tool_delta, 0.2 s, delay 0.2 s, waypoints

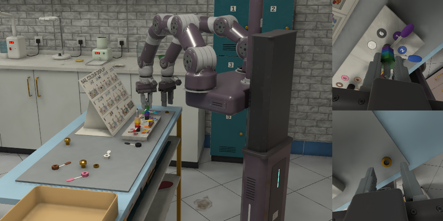R 1 636 2091, -1 100 1, 61 0 79, 44. L -102 597 1919, 0 100 1, 95 0 31, 23. Base. Camera 698, 0 31 95, 100 1 0

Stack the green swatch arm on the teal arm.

R500499500499501498500 L500500501501500498513 B500500500
